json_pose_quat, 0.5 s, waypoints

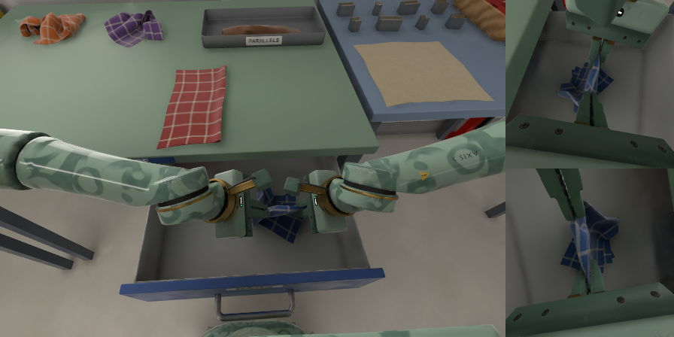R 388 -118 776, 24 31 -92, 97 2 26, 4. L 378 -31 811, 21 -55 -81, -97 -1 -25, 3. Base. Head -3 56. Camera 175 -4 1270, 56 -3 -83, -5 -100 0
{"right": {"position": [0.388, -0.118, 0.776], "rotation": [0.020, -0.670, -0.715, -0.197], "gripper": 0.004}, "left": {"position": [0.378, -0.031, 0.811], "rotation": [0.115, 0.651, -0.693, 0.286], "gripper": 0.003}, "base": [0.000, 0.000, 0.000], "head": [-0.053, 0.979]}

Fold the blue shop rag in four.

{"right": {"position": [0.363, -0.126, 0.763], "rotation": [0.053, -0.679, -0.713, -0.165], "gripper": 0.000}, "left": {"position": [0.355, -0.039, 0.799], "rotation": [0.149, 0.664, -0.686, 0.256], "gripper": 0.000}}
